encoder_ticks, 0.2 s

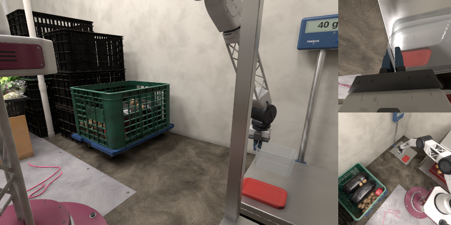R joints 27 71 30 49 1 30 -28, 908 -461 217, 0 0 -100, 1 -100 0, 7. Camera -49 -621 643, 77 58 -27, 60 -80 -1
2360,2860,2384,2602,2054,2394,1727,7

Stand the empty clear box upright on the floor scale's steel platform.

2360,2886,2378,2584,2051,2391,1730,0
